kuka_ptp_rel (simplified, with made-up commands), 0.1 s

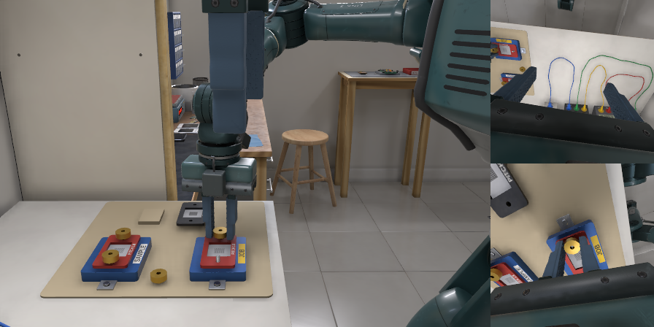R joints 91 25 -112 100 -93 68 169, 428 -78 38, 0 1 -100, -100 5 0, 24. L joints -20 134 40 120 131 -79 49, 349 227 314, 0 0 -100, 0 100 0, 110. Torso joints 387. Base. Camera 302 564 376, 12 -94 -32, -99 -13 0

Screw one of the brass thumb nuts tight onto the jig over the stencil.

R: PTP_REL {A1 0.02, A2 0.00, A3 -0.02, A4 0.12, A5 -0.19, A6 -0.01, A7 -11.27}
R: GRIP(38.8)
